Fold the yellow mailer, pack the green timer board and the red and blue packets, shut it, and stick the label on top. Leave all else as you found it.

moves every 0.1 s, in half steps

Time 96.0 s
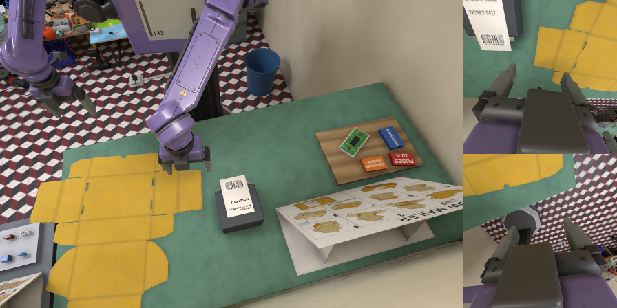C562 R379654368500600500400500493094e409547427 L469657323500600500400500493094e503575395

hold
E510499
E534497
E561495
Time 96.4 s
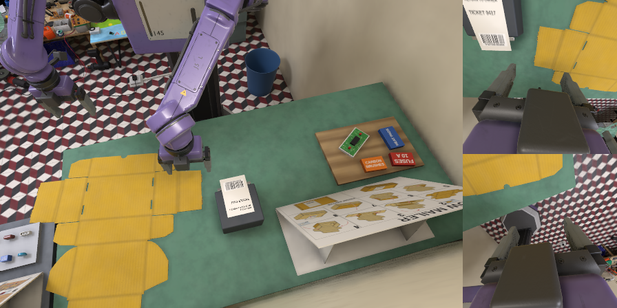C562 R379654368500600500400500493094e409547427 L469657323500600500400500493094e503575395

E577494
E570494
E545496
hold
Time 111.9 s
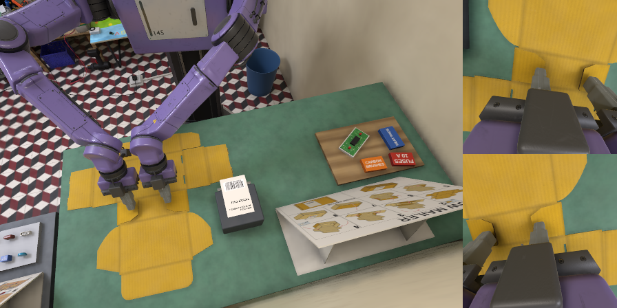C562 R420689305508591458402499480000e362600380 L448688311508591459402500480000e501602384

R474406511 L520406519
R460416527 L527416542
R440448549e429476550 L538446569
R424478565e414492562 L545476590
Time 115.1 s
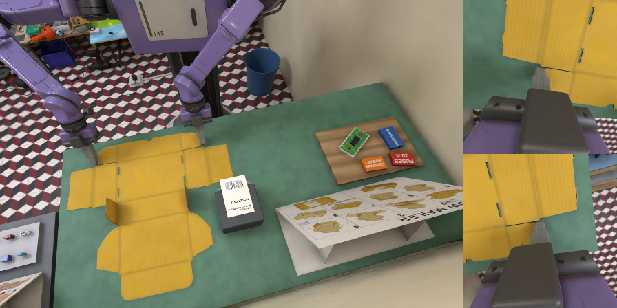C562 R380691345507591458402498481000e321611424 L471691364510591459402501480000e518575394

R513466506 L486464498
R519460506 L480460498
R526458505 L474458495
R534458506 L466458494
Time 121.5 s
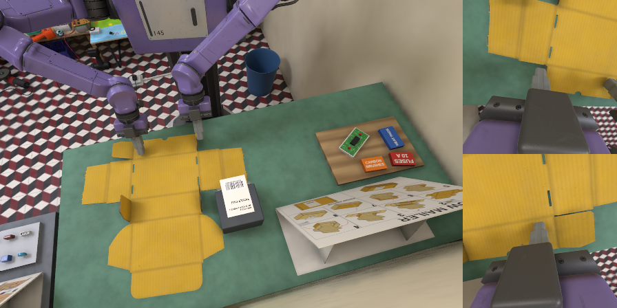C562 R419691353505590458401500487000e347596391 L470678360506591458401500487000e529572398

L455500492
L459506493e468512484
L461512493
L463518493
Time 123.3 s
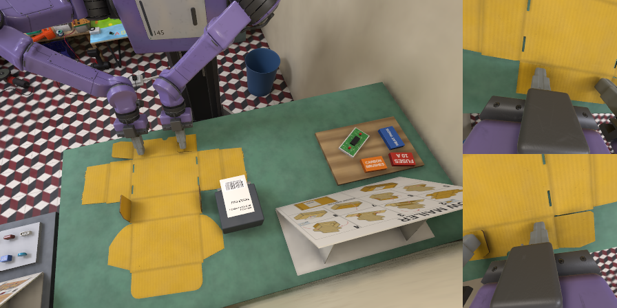C562 R419691353505590457401499487000e347596390 L455689358506590457401500487000e511581390

R450444494e440486561 L500510500
R417430486e414494592
R395446485e404518609
R383470482e410544614
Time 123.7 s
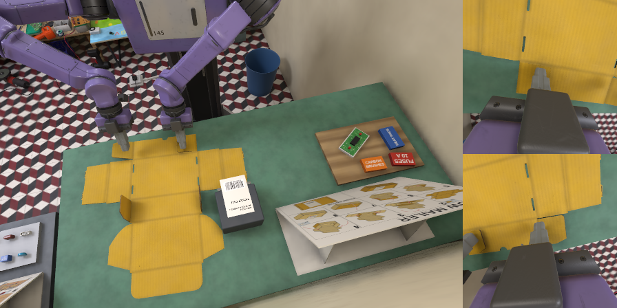C562 R407682352506591458401500487000e334596404 L455689358505590457401500487000e512581390

R385494482e424562608
R419530488
R461556493
R502550498
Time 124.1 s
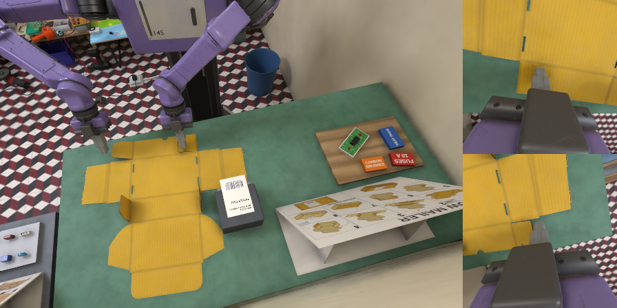C562 R392685350506591458401501487000e324604418 L455689358506590457401500487000e512581390

R526522501
R532490504
R530470504
R534466506
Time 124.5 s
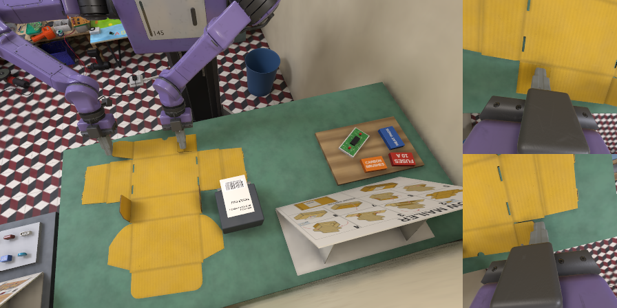C562 R396685350505591458401499487000e327601413 L455689358506590457401500487000e511581390

R540468505
R544474505
R546480506
R548484504
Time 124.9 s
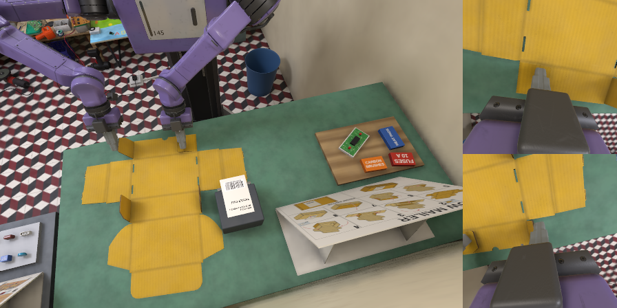C562 R402680351505591458401500487000e331596408 L455689358506590457401500487000e511581390

R548490504e535480462
R546496504
R544502503
R542508505
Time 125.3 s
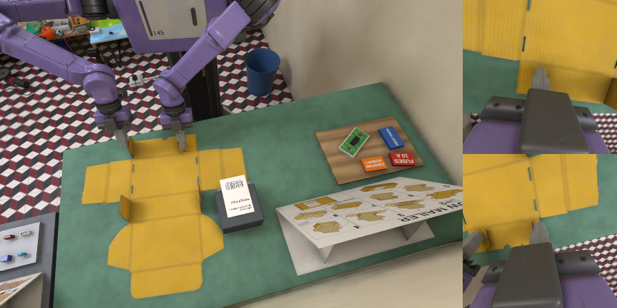C562 R411679353505591458401499487000e338592401 L455689358506590457401500487000e511581390

R540512505
R536520504
R534524502
R530530504
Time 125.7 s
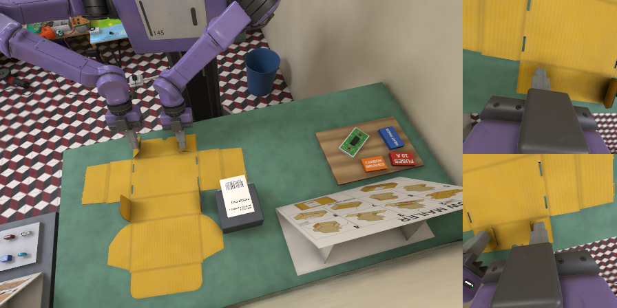C562 R418681354505591458401499487000e345591395 L455689358506590457401500487000e511581390

R526532501
R522536503
R516536502
R510532501
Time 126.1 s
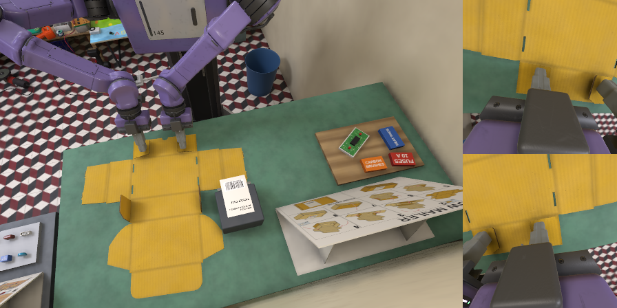C562 R422687354505591458401499487000e350592390 L455689358506590457401500487000e511581390

R504524500e507520489
R502516498
R500512500 L498510500
R492512499 L490510503
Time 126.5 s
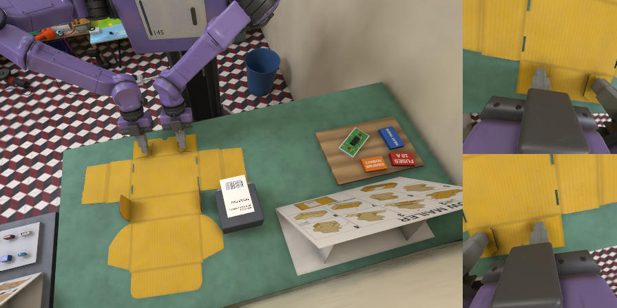C562 R423690354505590458401500487000e351594388 L455689358506590457401500487000e511581390

R480512502502496500500 L479510506502498500500
R464512502502494500500 L461510509502494500500
R449512502502492500500 L446510514502492500500
R449512502502494500500 L448510514
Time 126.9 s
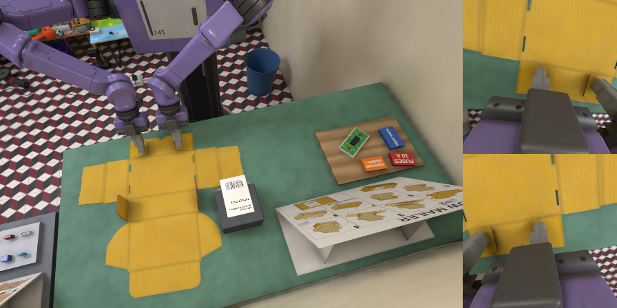C562 R418690355507590458401500484000e345595392 L451689360508590457401501484000e506582390

R460508501502496500500 L459502509502496502500
R476484499 L477464505e503486506
R486456498 L496422500502498502500e534462516
R492428497 L522400489e560450523
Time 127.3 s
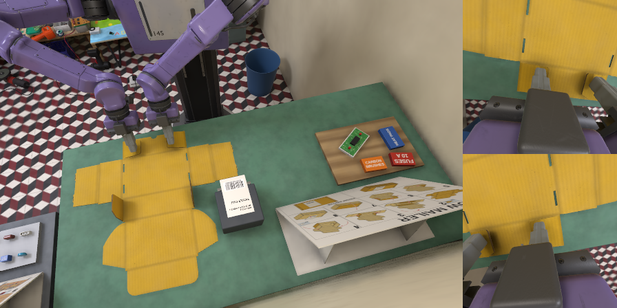C562 R413687354508591459402500482000e339594398 L445684361508591458402500482000e505579392

R496420500 L545410479e572456523
R498432486 L573438461e585474516
R500450468 L593466445e595490512
R501474444 L610492443e600502510
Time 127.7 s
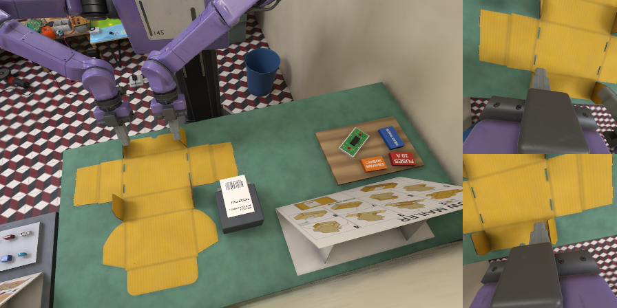C562 R412675353508591459402500482000e337590403 L456671355507591458402500482000e519574395

R502492430 L617508452e597510512
R505504426 L619524468e595516516
R504514430 L621536482e592522519
R502528436498500500500 L622542489e590526523
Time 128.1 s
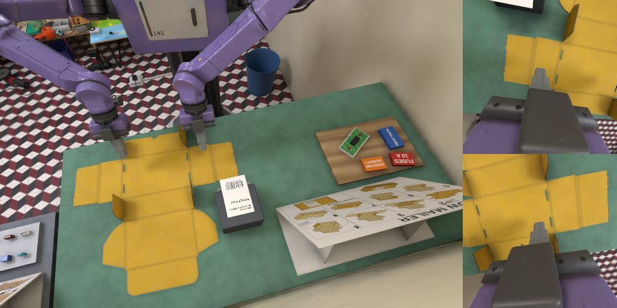C562 R413674340507591459402500482000e342589398 L478674348507591458402500482000e537576398

R499542441 L622546491e589530527
R498554451 L618546492e585532530
R497556459 L610542493e575534531
R497542473 L577530495
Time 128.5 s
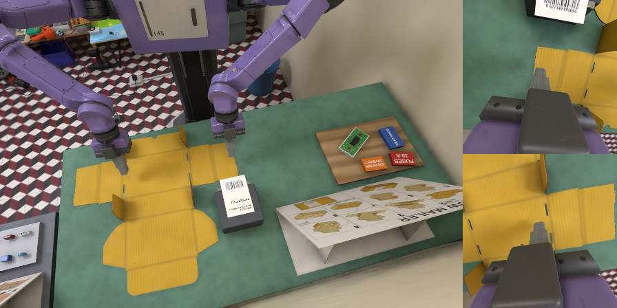C562 R413683330507591459402500482000e346593392 L499682346507591458402500482000e553582403

R498524486 L543516497
R498508496
hold
hold
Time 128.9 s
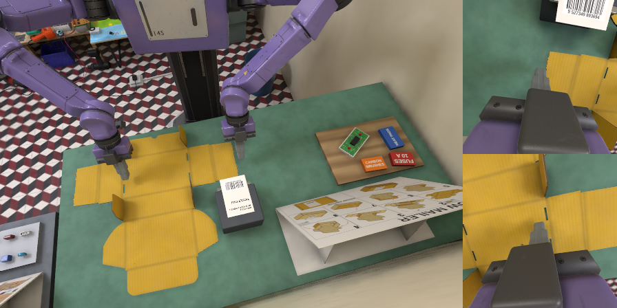C562 R412686328507591458402500482000e347595391 L504684346507591458402500482000e556584405

hold
hold
R508514501500498500500 L496524500
R514528504 L494544499
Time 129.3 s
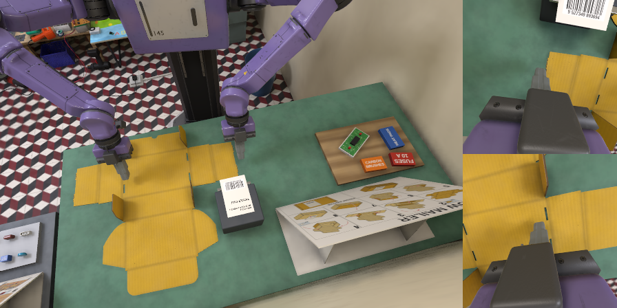C562 R413686328507591458402500482000e348595391 L504685346508591458402500482000e556584404

R512532501 L492546499
R506526501 L492530499
R502518500 L492514499
R500514502 L492506501
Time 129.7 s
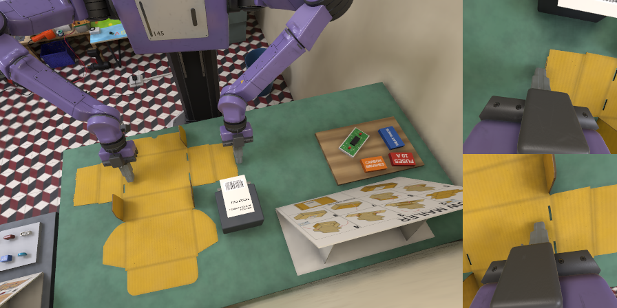C562 R414691329508591459402500481000e350596388 L503692345508591459402500482000e553587400

L490502499
L488502497
hold
L492498497
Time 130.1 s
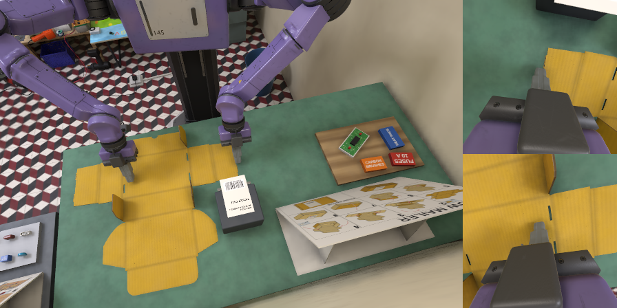C562 R414691329507590458402499481000e350597388 L502692346508591458402501481000e552587400

L492490497
L492480497
L488470497e505488511
L484464496e505486511
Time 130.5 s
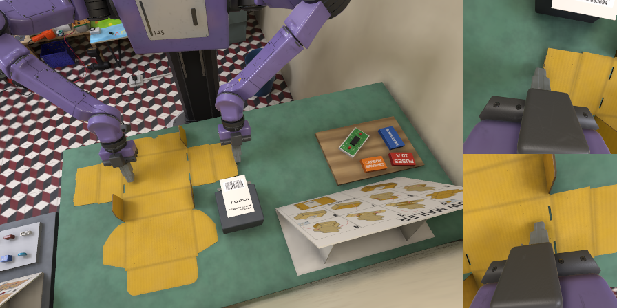C562 R414691329507590458402499482000e350597388 L502689346509591459402501481000e552585401

L479460493
L473456493
L465456492
L455456490
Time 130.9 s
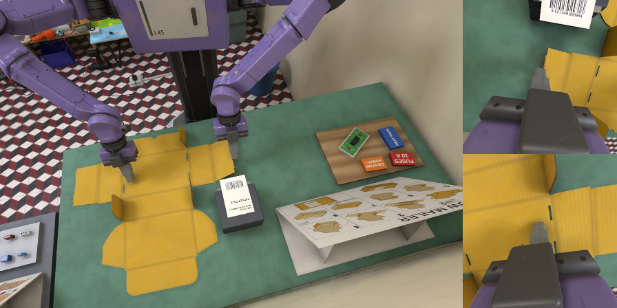C562 R414691329507590458402499482000e350596388 L498681345509591459402501481000e551581402

L447464490
L439470487e463488485
L435482486e458496479
L433494486
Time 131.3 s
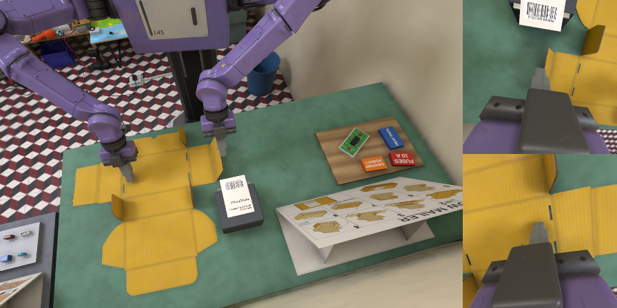C562 R414691329507590458402499482000e350597388 L489674343508591458402501481000e545578400

L433508486
L435516486
L439522487
L445530489e451522470
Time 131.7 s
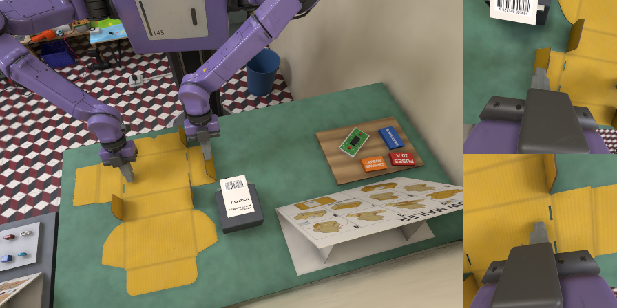C562 R414691329507590458402499482000e350597388 L479676341508591459402500482000e534579395

Re498510498 L451540490e455530470
L459548491e459532473
L468552494e463534475
R498506500 L474548495e470530480
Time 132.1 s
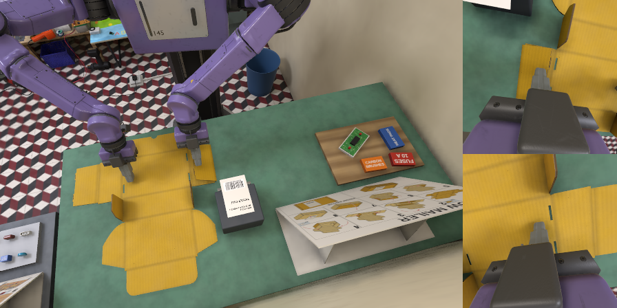C562 R414691329507590458402500482000e349597389 L470683339508591458402500482000e526584390

R478478495 L470510494e475510491
R455452490 L461474491e476494499
R421446484 L443468489e462496497
R397464483 L431490490e449512490
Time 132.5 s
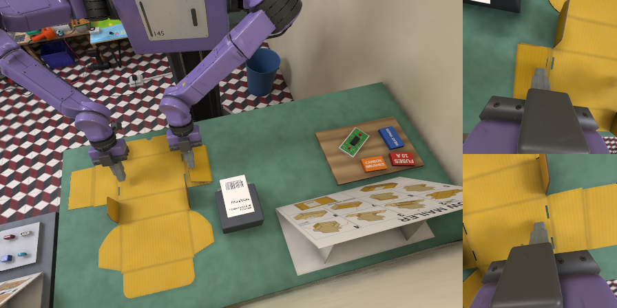C562 R407685327508591458402500481000e343596394 L463684338508591458402500482000e521585389

R382482480 L443524491e450528484
R378492475 L463544493e462532485
R378498473 L484544496e477528489
R380504477 L496530500e489520493
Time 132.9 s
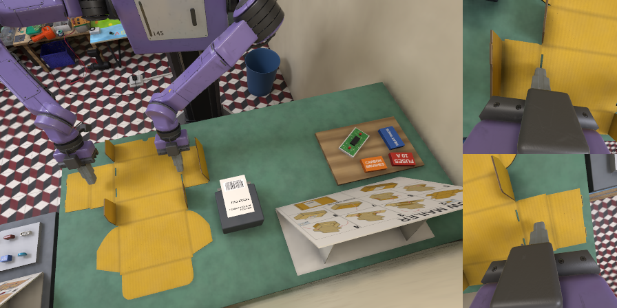C562 R386683323508591459402500481000e332599405 L455689337508591459402500481000e513590386

R382508478 L502518500
R390512481 L500514500
R421512484 L500510500
R457508491
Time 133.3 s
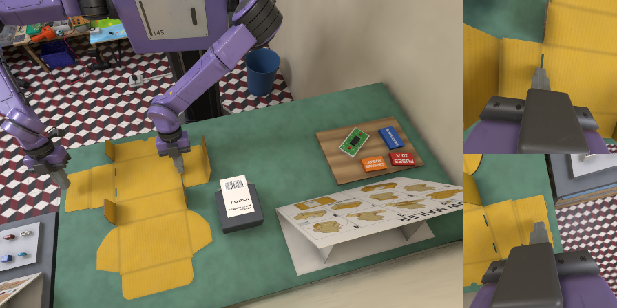C562 R367685320508591459402501481000e327604412 L455691337508590458402500482000e513591386

hold
hold
hold
R484512482500496502500
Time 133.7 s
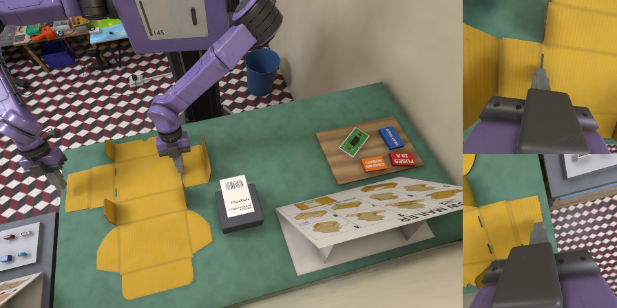C562 R365685320508591459402500481000e327604412 L455691337508590458402500482000e513591386

R472522466500494500500
R472532464500494500500
R485532478500496500500
R497528492
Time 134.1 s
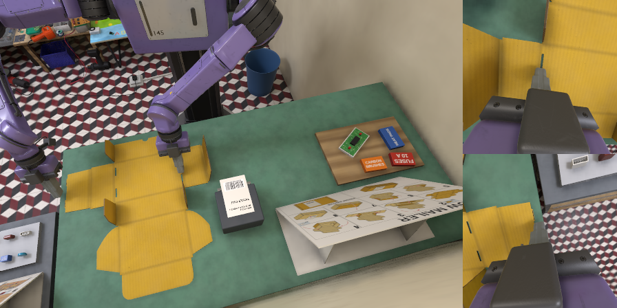C562 R361690315509591459402500478000e329605409 L455691337508590458402500482000e513591386

R504520497
R506512499
R508508499
R510504501
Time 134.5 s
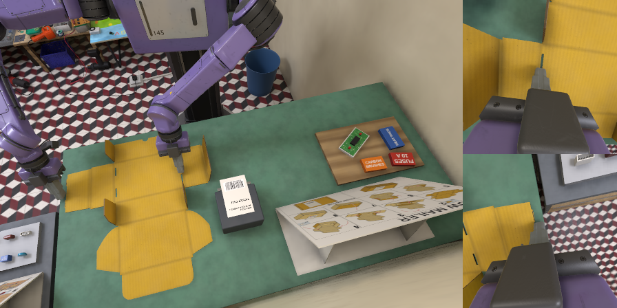C562 R361692315509591459402500478000e330605407 L455691337508590458402500482000e513591386

R512502501
R510502501
R510500501e498506502
R510492501
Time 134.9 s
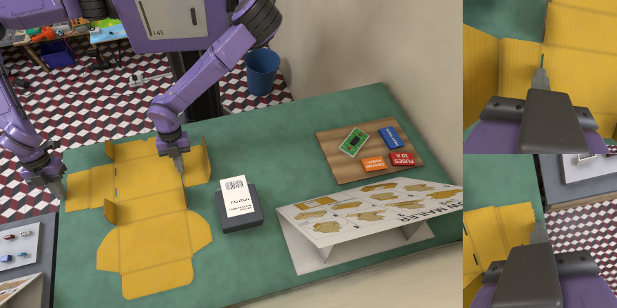C562 R362692315508591458402499478000e330605407 L455691337508590458402500482000e513591386

R510482501
R512470501
R516464502
R522460503
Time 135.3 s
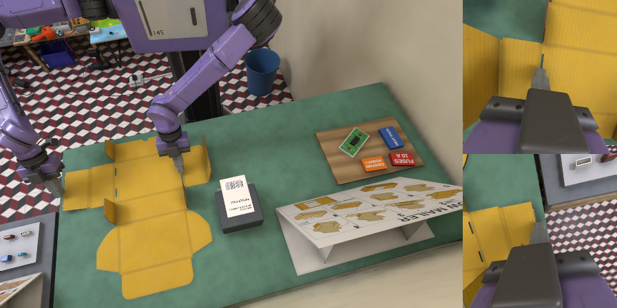C562 R362689315508591459402499478000e329604409 L455691337508590458402500482000e513591386

R528458505
R537456507
R545458510
R555466511
